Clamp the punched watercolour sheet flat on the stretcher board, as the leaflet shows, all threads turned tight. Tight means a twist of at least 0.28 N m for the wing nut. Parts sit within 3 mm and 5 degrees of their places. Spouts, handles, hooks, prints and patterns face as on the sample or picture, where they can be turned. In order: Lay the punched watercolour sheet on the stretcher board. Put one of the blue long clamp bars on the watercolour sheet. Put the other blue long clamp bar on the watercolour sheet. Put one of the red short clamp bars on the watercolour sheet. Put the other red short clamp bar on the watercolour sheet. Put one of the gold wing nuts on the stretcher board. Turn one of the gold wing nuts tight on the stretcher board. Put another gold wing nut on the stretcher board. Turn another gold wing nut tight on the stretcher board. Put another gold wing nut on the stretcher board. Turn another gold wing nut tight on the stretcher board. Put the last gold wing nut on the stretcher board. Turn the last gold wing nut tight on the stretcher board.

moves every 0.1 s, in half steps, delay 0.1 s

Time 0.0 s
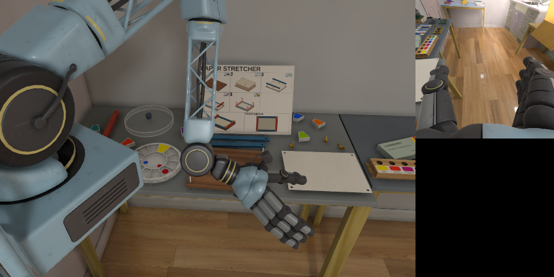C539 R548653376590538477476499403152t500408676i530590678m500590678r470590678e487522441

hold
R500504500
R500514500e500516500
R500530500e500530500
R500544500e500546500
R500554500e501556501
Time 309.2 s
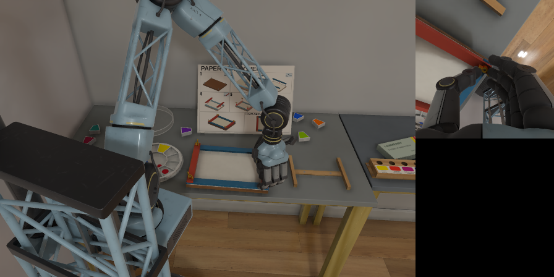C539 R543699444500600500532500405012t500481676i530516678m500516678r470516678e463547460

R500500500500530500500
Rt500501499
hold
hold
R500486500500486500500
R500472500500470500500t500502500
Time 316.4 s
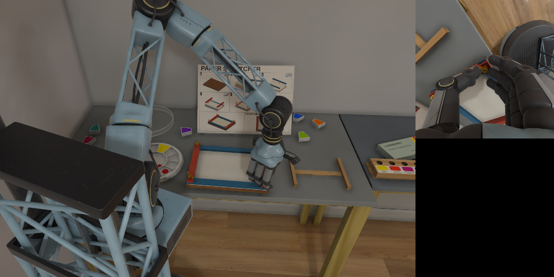C539 R543699444500600500429500429013t500481676i530516678m500517678r470516678e455563479

R500500500500542500500t500504499
Rm500494498
hold
hold
R499500498500480500500m500493498
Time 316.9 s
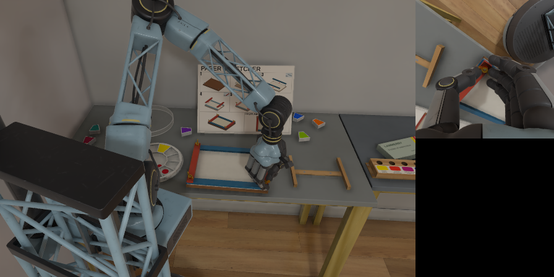C539 R543699444501600500412501453014t500481676i530516678m500518678r470516678e453567482

R499498498500458500500t500505499e506482485
R499484498500452500500
R500470500500452500500
R500472500500438500500
R499488498500418500500t500499500m500502501e513456458
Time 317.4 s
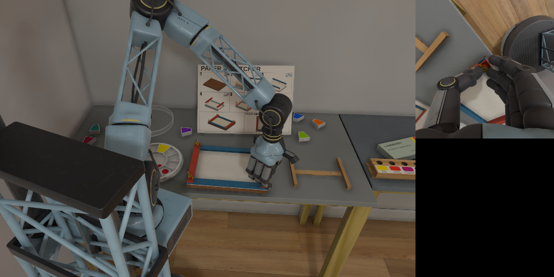C539 R543696444500600500431500428005t500484676i530516678m500512677r470516678e453561477

R500500500500406500500t500497500m500504501e521456454
R500500500500402500500
R502500499502400499500m500503501
R502500499502400499500e525458446
R499498498500400500500
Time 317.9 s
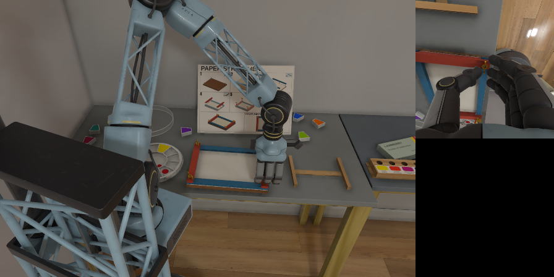C539 R543695444500600500513500401010t500482675i530516678m500515678r470516678e460547462

R500498500499398498500
R500498500500396497500
R502500499502394499500
R502500499500394500500e529472448
R502500499500396500500
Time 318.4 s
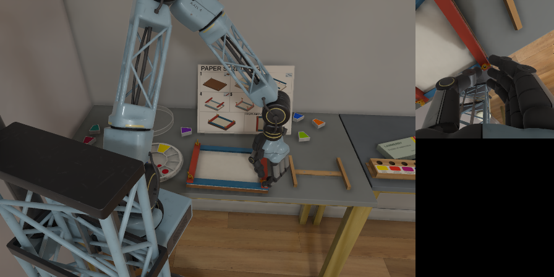C539 R543695444500600500582500443010t500482675i530516678m500516678r470516678e465540450

R500500500500396500500
R500498500500396500500
R501498502500394500500
R501500502502394499500e522486459
R500500500502396499500
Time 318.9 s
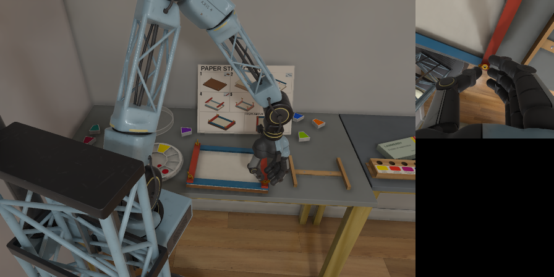C539 R544695444500600500595500532010t500482675i530516678m500516678r470516678e472534437

R500500500500396500500
R500510500500432500500
R502526499500488500500
R500528500500540500500
R500516500500574500500
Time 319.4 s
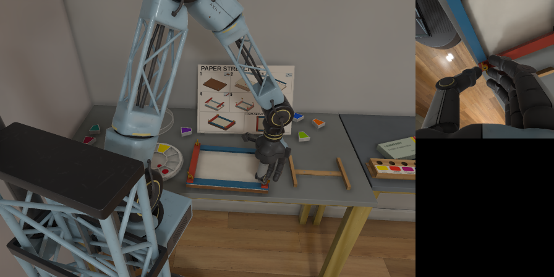C539 R544697444500600500556500583010t500482675i530516678m500516678r470516678e477533432

R497504500500590500500
R499500498500592500500e477512542
R500500500500584500500
R500500500500574500500t500501500
R500500500500558500500m500497499
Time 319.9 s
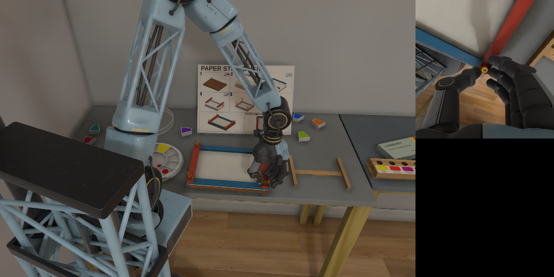C539 R544699444500600500597500526014t500481676i530516678m500518679r470516678e474537441

R500500500500540500500t500502500
R500500500500522500500m500496499
hold
hold
Rt500503500m500496499
